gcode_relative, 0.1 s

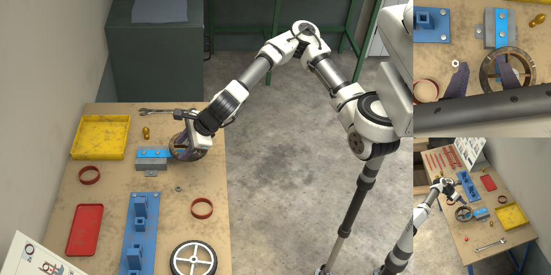R 756 -74 127, 53 -14 -84, 17 -95 27, 45. Base. Camera 698 799 1013, -1 -72 -69, -100 2 0

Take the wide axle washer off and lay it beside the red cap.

G91 G1 X-2.0 Y-7.3 Z4.4 A1.5 B-2.7 C-2.5 S44.6
